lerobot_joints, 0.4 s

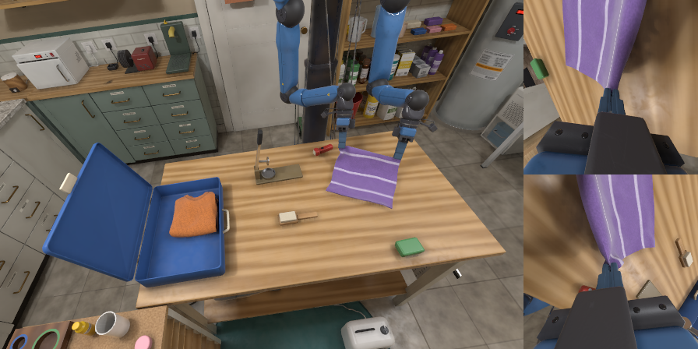R joints -39 -6 123 -23 -97 -28, 419 -50 84, 48 -10 -87, 75 -47 47, 2. L joints -3 4 113 12 -91 -114, 531 147 85, 41 -23 -88, -77 44 -47, 3. Torso joints 728. Base. Camera 1171 -445 837, -66 2 -75, 13 99 -8
{"right_j1.pos": -39.2, "right_j2.pos": -6.1, "right_j3.pos": 123.2, "right_j4.pos": -22.6, "right_j5.pos": -96.9, "right_j6.pos": -27.9, "right_grip.pos": 3, "left_j1.pos": -2.6, "left_j2.pos": 3.7, "left_j3.pos": 113.1, "left_j4.pos": 12.4, "left_j5.pos": -91.4, "left_j6.pos": -114.0, "left_grip.pos": 3, "t1.pos": 727.9, "forward.pos": 0.0, "left.pos": 0.0, "turn_left.pos": 0.0}

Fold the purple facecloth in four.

{"right_j1.pos": -48.3, "right_j2.pos": -9.3, "right_j3.pos": 125.9, "right_j4.pos": -29.1, "right_j5.pos": -96.9, "right_j6.pos": -20.7, "right_grip.pos": 1, "left_j1.pos": 1.4, "left_j2.pos": -3.0, "left_j3.pos": 120.4, "left_j4.pos": 15.8, "left_j5.pos": -88.9, "left_j6.pos": -116.9, "left_grip.pos": 2, "t1.pos": 727.9, "forward.pos": 0.0, "left.pos": -0.1, "turn_left.pos": 0.0}
